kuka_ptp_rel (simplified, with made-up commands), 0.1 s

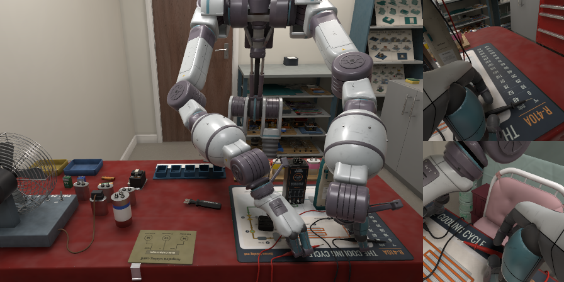R joints 57 7 -60 57 53 -42 14, 781 167 20, -15 30 -94, 88 47 1, 10, tips 24 37 133, 26 80 135, 8 54 93. L joints 76 16 -102 29 90 -102 -155, 706 346 8, -2 35 -94, 100 7 0, 12, tips 24 -36 133, 26 -81 135, 9 -54 93. Torso joints 554. Base. Camera 1438 66 600, -90 -18 -39, -19 98 -1

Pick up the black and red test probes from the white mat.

R: PTP_REL {A1 -0.03, A2 -0.24, A3 0.01, A4 -0.62, A5 0.22, A6 0.27, A7 -0.44}
R: GRIP(9.7)
L: PTP_REL {A1 -0.36, A2 -0.82, A3 0.02, A4 -1.79, A5 -0.17, A6 0.16, A7 -0.96}
L: GRIP(12.7)
L: SET_index({index_x 0.0, index_y -1.3, index_z 0.9})
L: SET_middle({middle_x 0.0, middle_y 0.1, middle_z 1.5})
